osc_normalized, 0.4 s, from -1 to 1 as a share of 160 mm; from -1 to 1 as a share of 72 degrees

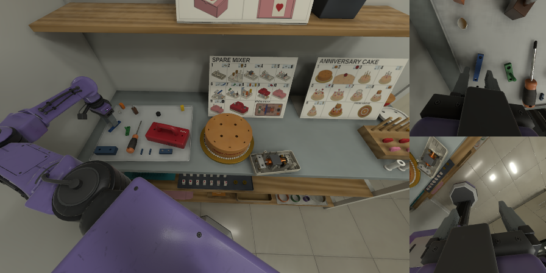R 341 -319 375, 0 0 -100, 0 -100 0, 94. L 289 706 44, 0 0 -100, 12 -99 0, 38. Base. Head 31 55. Camera 112 38 625, 49 29 -82, 52 -86 0

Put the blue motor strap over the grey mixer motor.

[0.000, 0.000, 0.000, 0.000, 0.000, 0.000, -1.00, -0.001, 0.004, -0.005, 0.000, 0.000, 0.000, 0.20, 0.000, 0.000, 0.000, 0.000, 0.000]
